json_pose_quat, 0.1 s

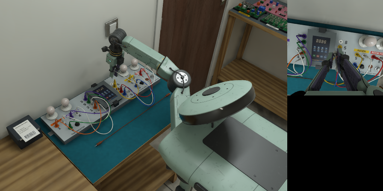R 821 -144 1011, 14 3 -99, 14 -99 -1, 11. Base. Camera -166 676 2112, 48 -52 -70, -70 -71 5
{"arm": {"position": [0.821, -0.144, 1.011], "rotation": [0.011, -0.995, -0.071, -0.070], "gripper": 0.011}, "base": [0.000, 0.000, 0.000]}

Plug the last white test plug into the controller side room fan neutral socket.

{"arm": {"position": [0.851, -0.161, 0.988], "rotation": [0.006, -0.994, -0.086, -0.068], "gripper": 0.002}}
